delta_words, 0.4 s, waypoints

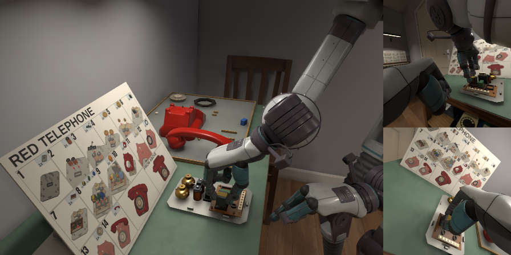R 80 451 537, -3 100 4, -94 -5 35, 6, tips 23 40 153, 23 78 154, 9 56 79. L 199 458 469, -70 70 14, 66 57 50, 0, tips 29 -54 100, 26 -59 153, 8 -54 93. Base. Camera 503, 0 44 90, 100 -1 0

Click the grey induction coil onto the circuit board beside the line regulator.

R right 1 down 6 tipaway 1 ccw 1 close 6t503525491i504476491m500499501 L right 0 tipaway 0t500498500i499499500m500500500 B500500500
